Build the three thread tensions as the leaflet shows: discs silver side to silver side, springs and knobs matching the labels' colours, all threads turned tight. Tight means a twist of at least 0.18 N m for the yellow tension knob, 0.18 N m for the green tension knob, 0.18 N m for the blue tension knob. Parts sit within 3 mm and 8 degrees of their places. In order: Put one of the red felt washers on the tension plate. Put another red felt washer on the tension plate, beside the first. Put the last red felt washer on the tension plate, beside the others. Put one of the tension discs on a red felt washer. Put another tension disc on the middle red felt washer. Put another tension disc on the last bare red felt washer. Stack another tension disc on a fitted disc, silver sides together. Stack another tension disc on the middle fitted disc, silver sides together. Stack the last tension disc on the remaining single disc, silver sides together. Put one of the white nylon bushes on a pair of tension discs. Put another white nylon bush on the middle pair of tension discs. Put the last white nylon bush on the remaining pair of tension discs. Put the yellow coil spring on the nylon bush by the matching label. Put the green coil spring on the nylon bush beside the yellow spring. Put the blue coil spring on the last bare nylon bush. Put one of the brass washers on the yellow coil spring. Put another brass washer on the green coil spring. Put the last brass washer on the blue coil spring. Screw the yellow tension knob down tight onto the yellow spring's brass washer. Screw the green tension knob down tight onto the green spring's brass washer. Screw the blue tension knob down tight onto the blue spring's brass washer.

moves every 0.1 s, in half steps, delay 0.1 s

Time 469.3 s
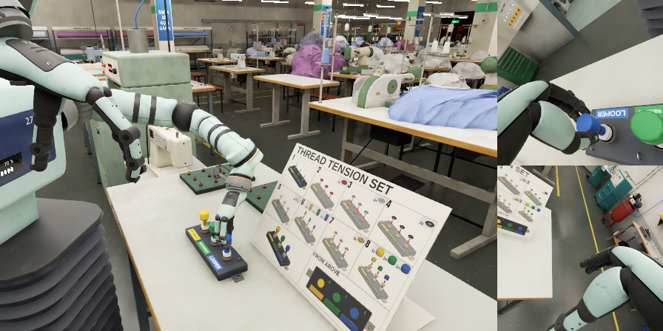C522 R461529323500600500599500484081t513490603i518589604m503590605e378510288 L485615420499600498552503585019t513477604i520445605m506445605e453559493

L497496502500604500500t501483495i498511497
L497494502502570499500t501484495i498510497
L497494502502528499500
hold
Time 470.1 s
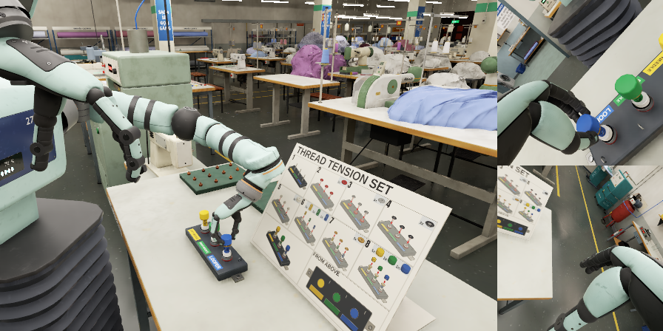C522 R460529323500600500599500484081t513490603i518589604m503590605e378510288 L485615420498600499587502549019t513477604i520445605m505446605e456558477

L497496502500460500500m501499500
L498496504500424500500t501501500i500498500m500498500
L498498504500406500500t501501500i500498500m500498500
L498498504498402501500t501502500i500497500m500498500
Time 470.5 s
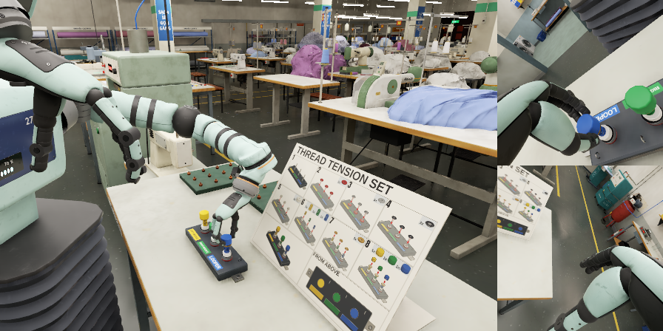C522 R461529323500600500599500484081t513490603i518589604m503590605e378510288 L485615420499600499555501584024t513479604i520443605m505443606e453559492

L498496504497402499500m500498499
L498498501497402499500t500501500
L497498499499402498500
L496498501499406498500m500499500
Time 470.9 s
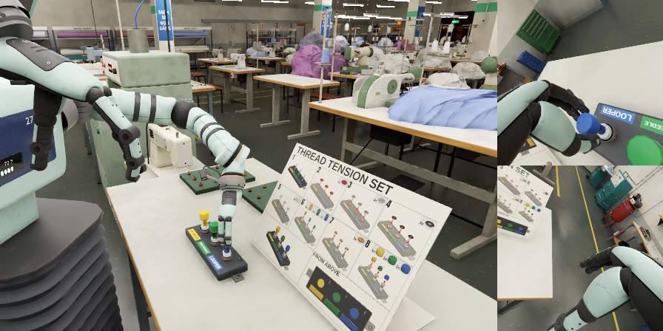C522 R460529323500600500599500484081t513490603i518589604m503590605e378510288 L485615420500600500483500599028t513481604i520440605m505441605e449555506

L494496499497408499500
L494496499497408499500
L497496499496404498500
L499496498498402497500
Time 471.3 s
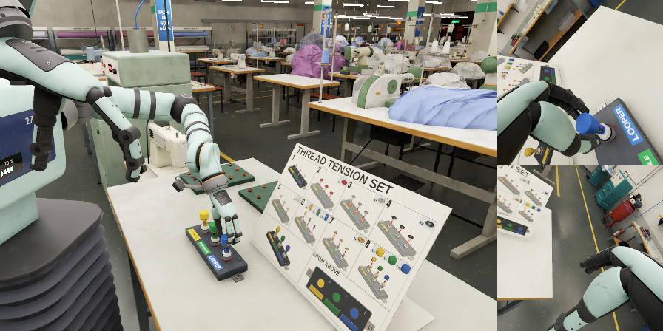C522 R460529323500600500599500484081t513490603i518589604m503590605e378510288 L485615420501600499423501564028t513481604i520440605m506440605e448556506

L499494498501402497500e518528444
L499496498502402499500
L499498498502400499500
L497496499501400497500e519512414
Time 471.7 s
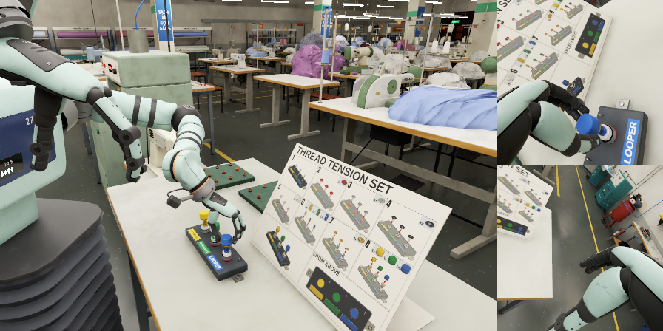C522 R461529323500600500599500484081t513490603i518589604m503590605e378510288 L485615420501600499400501495028t513481604i520440605m506440605e452562493

L497496499502428496500
L497496499503468498500
hold
hold
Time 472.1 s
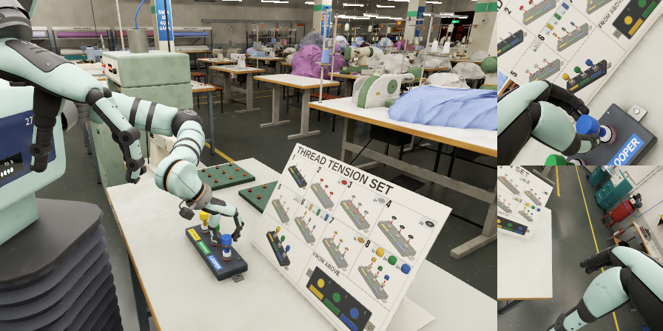C522 R460529322500600500599500484081t513490603i518589604m503590605e378510288 L485615419503600501407503463028t513481604i520440605m506440605e454562484

Li500501500
L499498503500504500500t500495500i500506500m500505500
L498498501500510500500
L497496502500522500500m500505500
